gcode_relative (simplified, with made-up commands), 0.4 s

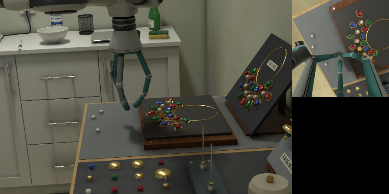R 496 -10 64, 1 1 -100, 66 -75 0, 18, tips 0 -15 200, 14 8 200, -14 8 200. Base. Camera 569 -1212 489, -2 95 -32, 100 1 -4

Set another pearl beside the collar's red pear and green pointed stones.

G91 G1 X-58.4 Y-22.8 Z-21.3 A-0.1 B-0.1 C-31.9 S18.8
